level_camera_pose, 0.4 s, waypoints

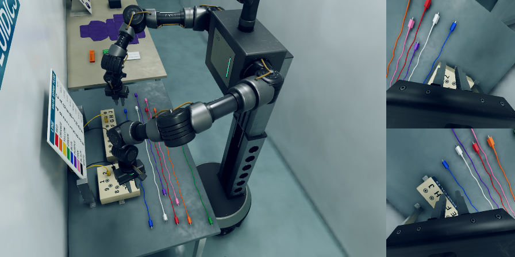R -321 1007 1104, 1 99 15, 100 0 -8, 23. L -172 1005 590, 8 99 -13, -82 0 -57, 23. Base. Camera 1155, 5 73 68, 100 -8 0
R420752526501599515600500492023 L457751397508599487418500443023 B500500500

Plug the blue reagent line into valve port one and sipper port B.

R420770541487584553597500523023 L471770382519584449407500464023
